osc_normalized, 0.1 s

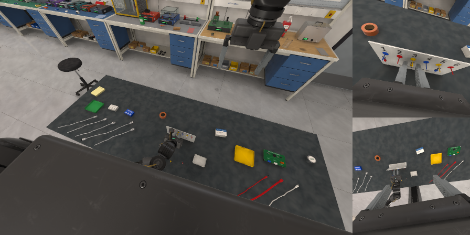R 521 -80 573, 0 0 -100, 0 -100 0, 110. L 455 110 63, 76 -7 -64, -9 -100 0, 21. Camera 118 20 806, 53 16 -83, 28 -96 0

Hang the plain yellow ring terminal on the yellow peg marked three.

[0.000, 0.000, 0.000, 0.000, 0.000, 0.000, -1.00, 0.000, 0.000, 0.000, 0.000, 0.000, 0.000, 0.60]
